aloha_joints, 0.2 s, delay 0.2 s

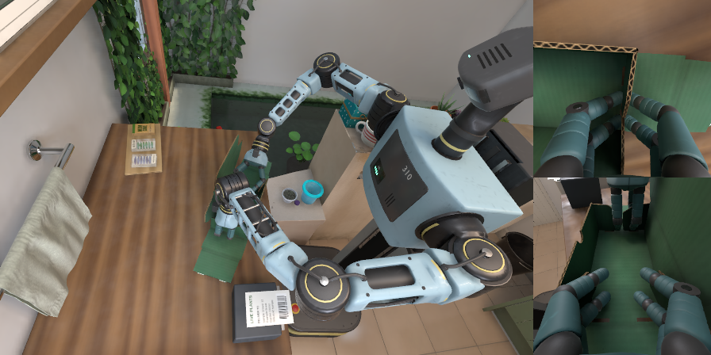R joints 87 64 -121 106 150 -23 2, 459 -133 36, 22 78 -59, 96 -27 1, 40, tips 18 -25 131, 19 31 131, -19 24 131, -19 -24 131. L joints 76 14 -90 73 77 -82 -42, 513 27 20, 0 0 -100, 21 98 0, 0, tips 18 8 128, 19 -4 127, -19 -5 128, -19 7 128. Torso joints 687. Base. Camera 521 400 743, -14 -63 -76, -98 1 18
[1.321, 0.236, -1.577, 1.266, 1.351, -1.437, -0.738, 0.00, 0.018, 0.008, 0.128, 0.019, -0.004, 0.127, -0.019, -0.005, 0.128, -0.019, 0.007, 0.128, 1.512, 1.109, -2.109, 1.853, 2.617, -0.406, 0.029, 0.36, 0.018, -0.025, 0.131, 0.019, 0.031, 0.131, -0.019, 0.024, 0.131, -0.019, -0.024, 0.131, 0.687, 0.000, 0.000, 0.000]

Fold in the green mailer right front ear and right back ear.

[1.318, 0.235, -1.578, 1.261, 1.351, -1.434, -0.741, 0.00, 0.018, -0.015, 0.114, 0.019, 0.028, 0.100, -0.019, 0.031, 0.095, -0.019, -0.029, 0.099, 1.386, 1.363, -1.935, 1.853, 2.546, -0.634, -0.048, 0.00, 0.018, 0.010, 0.114, 0.019, -0.017, 0.106, -0.019, -0.023, 0.103, -0.019, 0.023, 0.103, 0.687, 0.000, 0.000, 0.000]
